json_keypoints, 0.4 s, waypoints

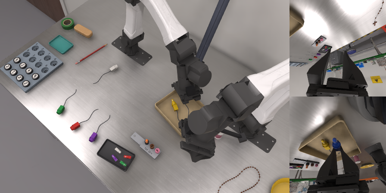R 132 43 845, 16 33 -93, -84 54 4, 15. L 324 215 957, 47 -23 -85, 74 63 24, 40. Camera 612 280 1739, -37 -34 -86, -66 75 -1
{"right": {"points": [112.5, 3.8, 956.6, 146.5, 33.6, 844.1, 117.1, 52.4, 845.6]}, "left": {"points": [267.4, 242.0, 1059.4, 345.7, 233.4, 964.1, 301.3, 196.0, 949.8]}}

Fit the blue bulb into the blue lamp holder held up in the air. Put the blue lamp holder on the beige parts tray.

{"right": {"points": [110.0, 8.3, 936.0, 143.6, 37.4, 823.5, 117.9, 53.3, 824.0]}, "left": {"points": [282.3, 246.2, 1055.5, 353.0, 251.6, 954.1, 311.3, 211.3, 940.5]}}
